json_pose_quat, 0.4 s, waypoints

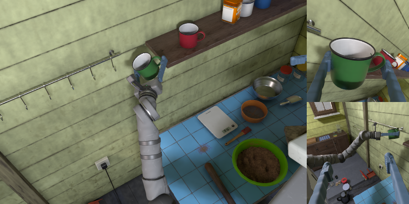R 240 -225 1389, 57 77 -29, 81 -59 3, 124. L 749 -49 1235, 71 -70 -3, -63 -65 43, 115. Camera 57 478 2016, 52 -39 -76, -67 -74 -8
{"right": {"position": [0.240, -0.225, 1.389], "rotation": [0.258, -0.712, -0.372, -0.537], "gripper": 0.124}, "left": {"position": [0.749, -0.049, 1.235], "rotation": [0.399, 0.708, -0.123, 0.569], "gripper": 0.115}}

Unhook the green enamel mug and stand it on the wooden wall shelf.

{"left": {"position": [0.741, -0.151, 1.257], "rotation": [0.315, 0.683, -0.299, 0.587], "gripper": 0.106}}
